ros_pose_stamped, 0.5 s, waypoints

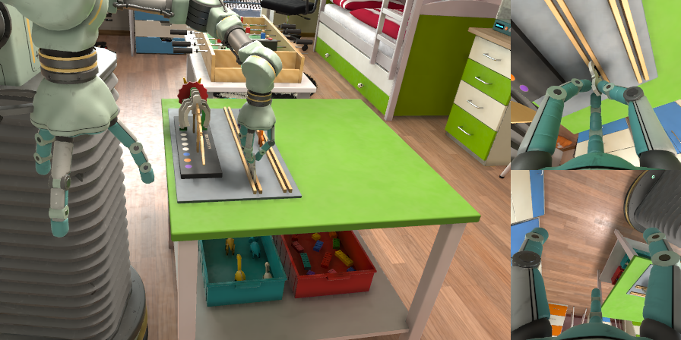R 335 -456 317, 0 0 -100, 0 100 0, 142, tips 0 -82 147, 71 41 147, -71 41 147. L 558 92 84, -1 0 -100, 97 22 0, 12, tips 0 12 147, 13 -8 147, -12 -7 147. Base. Camera 538 -944 650, 2 86 -51, 100 2 9
right_pose: {position: {x: 0.3351, y: -0.4559, z: 0.3174}, orientation: {x: 0.000, y: -1.000, z: -0.001, w: 0.001}}
right_gripper: {position: 0.1421}
right_thumb: {thumb_x: 0.0000, thumb_y: -0.0818, thumb_z: 0.1467}
right_index: {index_x: 0.0707, index_y: 0.0408, index_z: 0.1467}
right_middle: {middle_x: -0.0707, middle_y: 0.0408, middle_z: 0.1467}
left_pose: {position: {x: 0.5578, y: 0.0924, z: 0.0840}, orientation: {x: -0.623, y: -0.782, z: 0.000, w: 0.003}}
left_gripper: {position: 0.0116}
left_thumb: {thumb_x: 0.0000, thumb_y: 0.0120, thumb_z: 0.1472}
left_index: {index_x: 0.0133, index_y: -0.0077, index_z: 0.1470}
left_middle: {middle_x: -0.0120, middle_y: -0.0072, middle_z: 0.1472}
base: {forward: 0.0000, left: 0.0000, turn_left: 0.000}

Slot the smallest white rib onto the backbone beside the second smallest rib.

right_pose: {position: {x: 0.3352, y: -0.4560, z: 0.3173}, orientation: {x: 0.000, y: -1.000, z: -0.001, w: 0.000}}
left_pose: {position: {x: 0.5130, y: 0.1267, z: 0.1794}, orientation: {x: -0.810, y: -0.586, z: -0.001, w: 0.000}}
left_gripper: {position: 0.0332}
left_thumb: {thumb_x: 0.0000, thumb_y: -0.0201, thumb_z: 0.1237}
left_index: {index_x: -0.0231, index_y: 0.0137, index_z: 0.1139}
left_middle: {middle_x: 0.0247, middle_y: 0.0148, middle_z: 0.1125}
base: {forward: -0.0001, left: 0.0002, turn_left: 0.000}
